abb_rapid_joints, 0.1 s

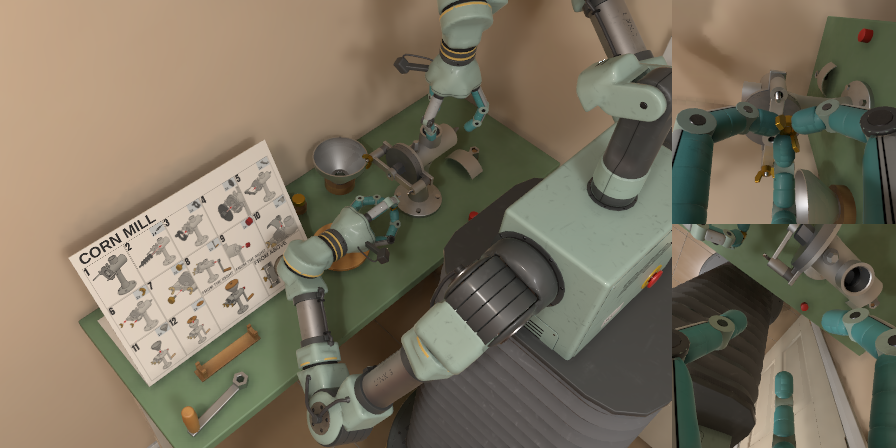R joints 118 24 -91 116 -97 107 -40, 370 -59 339, 0 0 -100, 13 -99 0, 68, tips 0 -42 146, 37 21 146, -36 21 147. L joints 15 31 -22 110 -89 74 131, 392 35 156, -1 -100 -6, -63 5 -77, 10, tips 0 16 132, 9 -5 133, -11 -6 132. Torso joints 383. Base. Camera -194 713 1227, 46 -41 -79, -66 -75 0
T_ROB_R: MoveAbsJ [118.2,24.0,-90.8,116.1,-96.6,107.2,-40.1], vmax, fine, tool0;
T_ROB_R: g_MoveTo 68.4;
T_ROB_R: Set_thumb [0.0,-41.9,146.5];
T_ROB_R: Set_index [36.8,21.3,146.4];
T_ROB_R: Set_middle [-36.4,21.1,146.8];
T_ROB_L: MoveAbsJ [14.7,30.6,-22.5,109.6,-88.9,74.1,131.4], vmax, fine, tool0;
T_ROB_L: g_MoveTo 9.7;
T_ROB_L: Set_thumb [0.0,15.6,132.3];
T_ROB_L: Set_index [9.3,-5.2,132.5];
T_ROB_L: Set_middle [-10.8,-6.0,131.6];
Set_torso [383.3];
Set_base [0.0,0.0,0.0];

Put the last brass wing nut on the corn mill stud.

T_ROB_R: g_MoveTo 68.1;
T_ROB_R: Set_thumb [0.0,-42.2,146.3];
T_ROB_R: Set_index [36.5,21.2,146.3];
T_ROB_R: Set_middle [-36.2,20.9,146.1];
T_ROB_L: MoveAbsJ [14.0,28.5,-22.4,109.3,-89.0,73.4,134.3], vmax, fine, tool0;
T_ROB_L: g_MoveTo 0.0;
T_ROB_L: Set_thumb [0.0,12.0,130.7];
T_ROB_L: Set_index [8.3,-2.2,131.4];
T_ROB_L: Set_middle [-8.0,-3.1,128.9];
